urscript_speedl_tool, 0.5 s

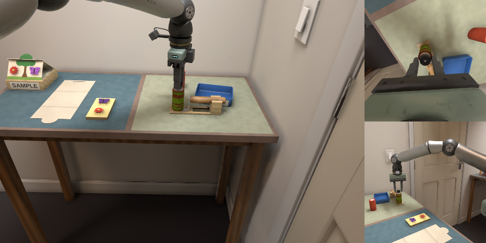R 2 357 780, 0 100 0, 25 0 97, 35. Base. Camera 466, 2 55 84, 100 -4 0

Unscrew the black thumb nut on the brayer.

speedl(in_tool([0.000, -0.001, -0.001, -0.01, 0.00, 2.06]), a=5)
rq_move(175)
set_base([0.000, 0.000, 0.000])
